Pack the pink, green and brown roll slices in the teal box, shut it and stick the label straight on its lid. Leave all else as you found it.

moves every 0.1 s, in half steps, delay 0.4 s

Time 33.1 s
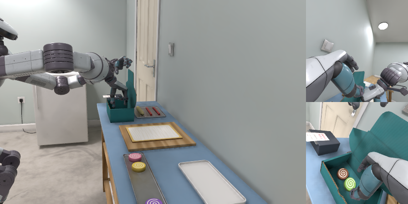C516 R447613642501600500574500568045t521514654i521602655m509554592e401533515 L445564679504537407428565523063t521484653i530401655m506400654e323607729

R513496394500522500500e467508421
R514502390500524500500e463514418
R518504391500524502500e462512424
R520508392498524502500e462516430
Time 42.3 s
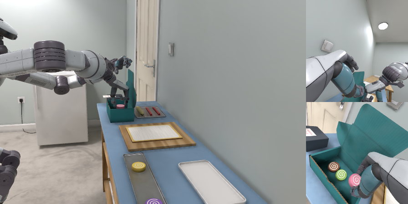C516 R450615628500600500582500557031t521522653i522592655m509554591e396531504 L445564679505537407428565523063t521484653i530401655m506400654e323607729

R500528502
R496522507
R495514511
R498504510
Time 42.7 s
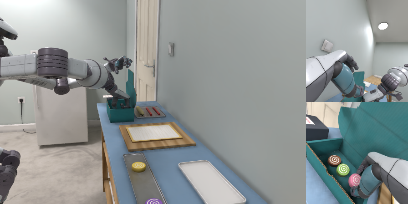C516 R452627627500600500582500557031t521521653i522592655m509554591e398538505 L445564679504537407428565523063t521484653i530401655m506400654e323607729

R499500504
hold
hold
hold
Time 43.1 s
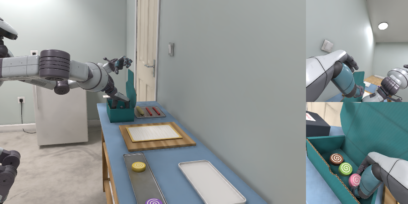C516 R451631629500600500582500557031t521521653i522592655m509554591e399540507 L445564679504537407428565523063t521484653i530401655m506400654e323607729

Rt500501500i500499500 L523504499
R500498500t500501500 L546508496
Rt500499500i500501500 L555512494
R502498498 L553514491
R500496500t500499500i500501500 L542514487e532482478
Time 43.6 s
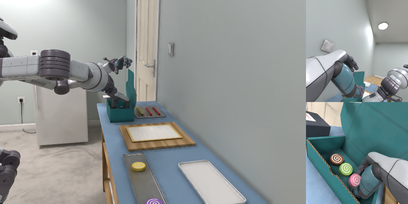C516 R451631629500600500582500557031t521521653i522592655m509554591e399540507 L445564679505537407428565523063t521484653i530401655m506400654e323607729

Rt500498500i500501500 L531518480
Rt500496500i499503500 L519522471
Rt500494500i499507500 L509526461
Rt500493500i500509500m500500501 L503530458
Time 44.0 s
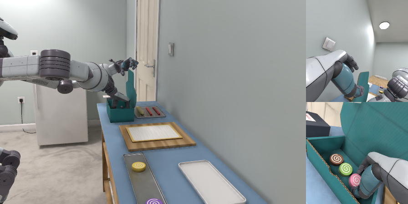C516 R451631629500600500582500557033t521521653i522593655m509554591e399539507 L457566678504537407428565523063t521484653i530401655m506400654e332603722

Rt500496500m500500502 L503526460500500502500
L501516476
hold
hold
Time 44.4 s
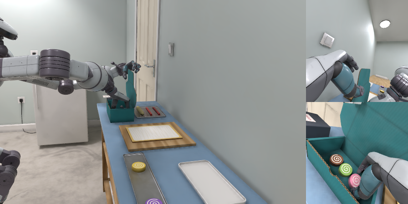C516 R451630629500600500582500557040t521516653i521598655m509554591e399539507 L460572671504537407428565523063t521484653i530401655m506400654e335604719

hold
hold
L498500500
R498500498 L496498501
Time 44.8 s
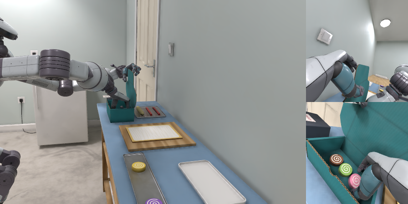C516 R451630629500600500582500557045t521513654i521603655m509554593e399539507 L460574667504537407427564523063t521484653i530401655m506400654e335607717

hold
hold
hold
R500504500 L498498500508502490500
R500510500 L496496501517504481500
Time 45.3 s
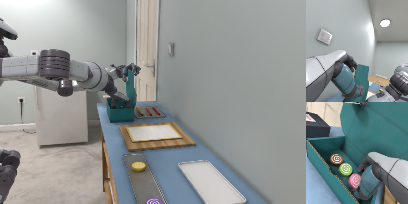C516 R451630629500600500582500557045t521513654i521603655m509554593e399539507 L460574667504537407427565523063t521484653i530401655m506400654e335607717

R500512500 L496492501519506478500
R500512500 L496494501517508477500e509476504
R500512500 L494496501517508479500
R500512500 L493496503519506480500
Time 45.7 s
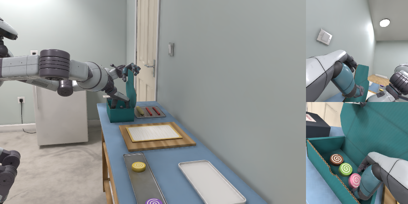C516 R451631629500600500582500557045t521513654i521603655m509554593e399539507 L460574667505539408429566524063t521484653i530401655m506400654e335607717

L492496500518504475500
L490498498517504471500
R500512500t501501500 L486502497515502469500
Ri500500499 L485502495516502467500
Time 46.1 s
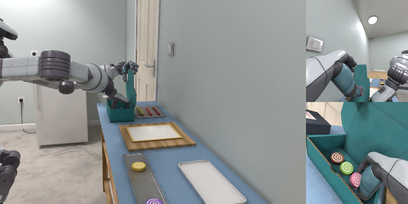C516 R451633629500600500582500557045t521513653i521603655m509554593e399541507 L459573667508550414442573537063t521484653i530401655m506400654e337602718

L483502494516500467500
L483502492514500466500
L483504494514502464500t498500500e482518506
Rt502501500 L483506494514502464500i501501500
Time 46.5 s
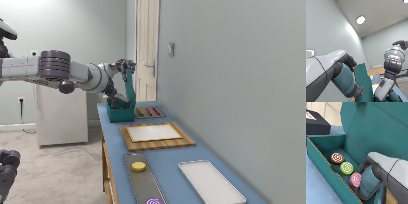C516 R451633629500600500582500557046t521513653i521603655m509554593e399541507 L456573667518558420459578548063t522484653i530400655m506400654e336602718

L485506493516500465500t496499500
L485508493516500465500t494499500
L485508495516500465500
Ri501499501 L485510495516500465500t493499499
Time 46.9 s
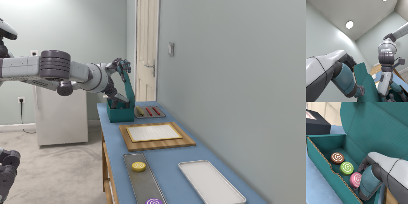C516 R451633629500600500582500557046t521513653i521603654m509554593e400540508 L453573666533560427480580556064t524484653i529399655m506400654e333607719

L487510495517500463500t492500499i502502500
L489514493519500463500e481522502
L490520492518498465500t492500499e479522503
L492528492515498469500t493501499
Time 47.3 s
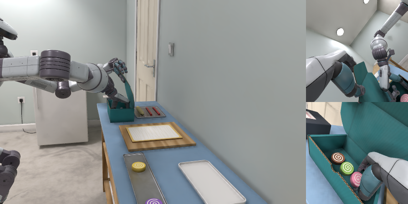C516 R451633629500600500582500557045t521513653i521603654m509554593e400540508 L450574665549556434500576565063t525484654i529400655m506400654e328613720

L495538495511498480500
L499548496506498491500t496503500
L502552498t499503500
L504552499t503501501
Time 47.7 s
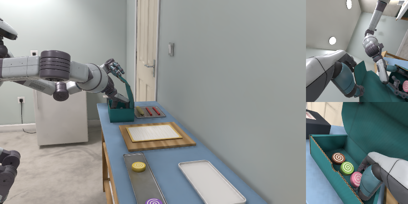C516 R451633629500600500582500557045t522514653i521603655m509554593e400541508 L447576664564549441518566573061t521482653i530401654m506400654e324618720

Rt501499500 L504534499t505500501i500502500
Ri500498500
hold
hold
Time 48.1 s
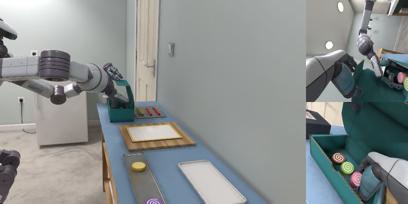C516 R451633629500600500582500557045t521514653i522603655m509554593e400541508 L446584663570544444523560577064t516484653i531400654m506400654e320624719

L487466520497502512500t501497500i500501500m500503500e498474526
L472432541493502523500t501495500i499500500m500505500e496454544
R498510498 L470420553490500528500e496450546
L479436549488498528500t500496500m500504500e498456536
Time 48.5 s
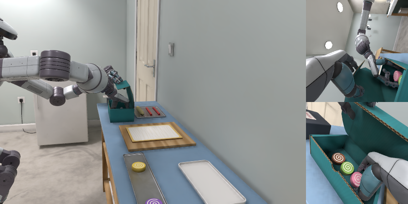C516 R451633629500600500582500557045t521513653i521603655m509554593e400541508 L446588663570544444523560577063t521484653i530400654m506400654e319626718

L496454546487494530500t500497499i500504500m500501500e499462531
L511470543487492532500t501485498i500512499m500504499e503464523
L519480541487490532500t500501500i501501500m500501500e504468519
L521484542487488532500t500502500i501500500e502468519
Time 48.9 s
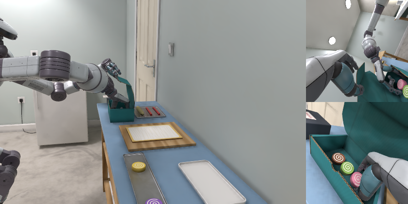C516 R451633629500600500582500557045t522513653i521603655m509554593e400541507 L440575671562552441513567573057t522480653i529400654m506405654e318619725

L521486542487486532500t499502500i500501500
L524488540487486532500t500502500i500503500
L527492537487486532500
L529496535487486532500
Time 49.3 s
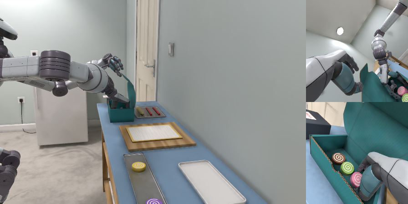C516 R451633629500600500582500557045t522513653i521603655m509554593e399541507 L442569680553560439492575566046t522473653i530405654m506407654e319611730

Rt501499501 L530500529487488532500
Ri500499499 L533504526487488532500
L538510521488486534500
Rt502499501 L541514519489486532500e516466502
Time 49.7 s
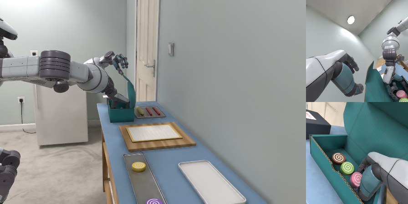C516 R451633629500600500582500557045t522513653i521603655m509554593e399541507 L447567689543565438467576556049t522477653i530407654m506407654e320604733

Rt502498500i500501500 L542516514487486532500
Rt502498500i500501501 L542520512487486532500
Rt503498500 L539528507489486532500
L534532506489486532500
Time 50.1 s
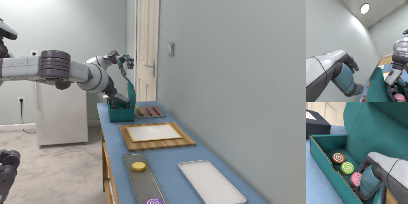C516 R451633629500600500582500557044t522514654i521601654m509554593e400540508 L454568694532568434444569545049t522477653i530407654m506407654e324598734

Rt503497500i500501500 L528538502489486532500
L525542499489486532500
L519546496487488532500
L515550495487488532500e500500500
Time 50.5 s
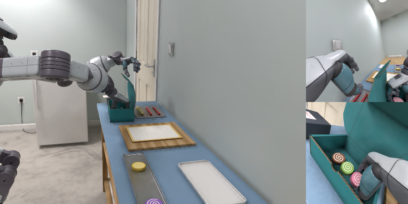C516 R451633629500600500582500557044t522514654i521602655m509554593e400540508 L462573696522568430424557532049t522477653i530407654m506407654e328592732

L512554492489486532500
Ri500502500 L510554494489486532500
L510554492487488532500
L510556490487488532500
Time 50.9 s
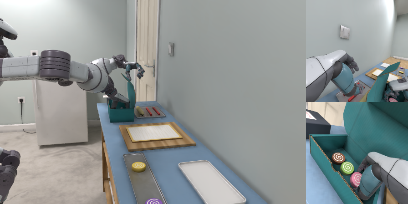C516 R451633629500600500582500558045t523513653i521602655m509554593e399540508 L466582695511565425410539520049t522477653i530407654m506407654e331591730

L510554490489486532500
Rt501499500 L510552492489488530500
L507532497494492519500
hold
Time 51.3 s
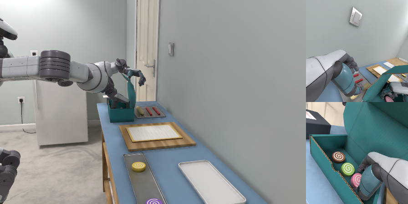C516 R451633629500600500582500557046t524512653i521602655m509554593e399540507 L468593694503559420402517508049t522477653i530407654m506407654e331591730

hold
hold
R500512500 L499502494501504496500
R500514500 L494502488501508494500
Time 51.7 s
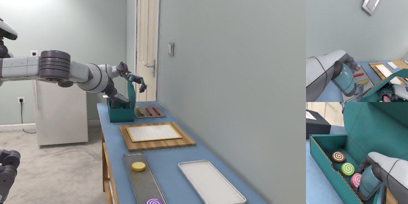C516 R451633629500600500582500557046t524512653i521602654m509554593e399540507 L469601692499554416400499500049t522477653i530407654m506407654e332593728

Rt501500500 L482502488503506488500e480512514
L470500489504502484500
L459500491504500484500
L458502486503502486500
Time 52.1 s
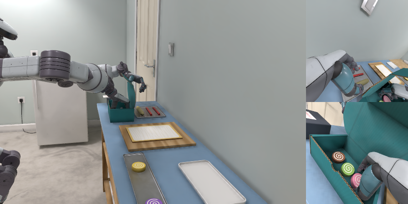C516 R451633629500600500582500557046t523512653i521603654m509554593e400541507 L468601691499555416400501502049t522477653i530407654m506407654e332593728

L464504480
Rt502501500i499502500 L472504471498500500500t499502501
L479500465497500505500t500503501
L488494462498500510500t501503501
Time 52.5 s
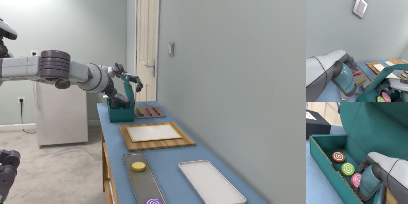C516 R451633629500600500582500557046t523512653i522602654m509554593e400540508 L461601689503557418401512504048t522476653i530407654m506407654e325597733

L497488460497500512500
Rt502502500 L503482460497500512500t503503500e515480499
L508478463497500512500e519476496
Ri500502501 L513476468498500510500e522478493
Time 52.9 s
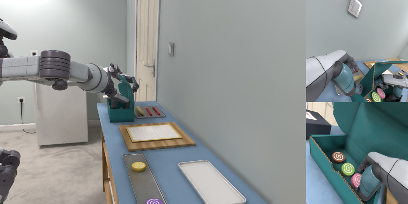C516 R451633629500600500582500558046t523512653i521602654m509554593e400541508 L455601682503557418401511504048t519476653i530407654m506407654e318601736

L511484480499500506500t503500500e516486493
Rt502502501 Le505494497
Lt503498500
hold
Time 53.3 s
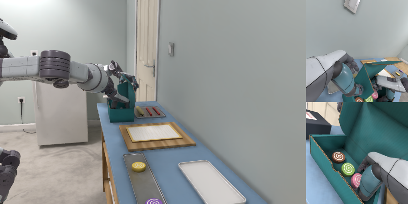C516 R451633629500600500582500558046t523512653i521603654m509554593e400541507 L456596674498555417400503505052t520479653i530407654m506407654e321598736

Rt499504500i500500499 Lt502498500i500501500m500501500
Rt499507499i501496499m500500497 L504500493498498502500t500494500i500504500m500504500
Rt499511499i501492499m500499496 L505496485
L507494479500498502500i500504500m500504500
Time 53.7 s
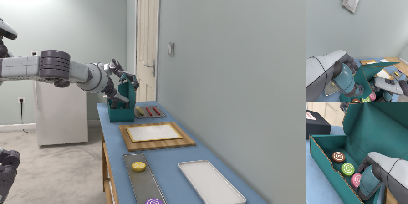C516 R451633629500600500582500558046t523513654i521603655m509554593e399540507 L456595673497555417400502505052t521480653i530407654m506407654e323596735

Rt499506500i500494500m500500496 L507492479500496500500t501501500i500504500m500504500
Rt499502500i500498500m500500496 L505492479500496500500i500504500m500504500
Rt499499500i500501500m500500496 L504494482i500504500m500504500
Ri500502500m500501497 L505496485500498502500t502500500i500504500m500504500
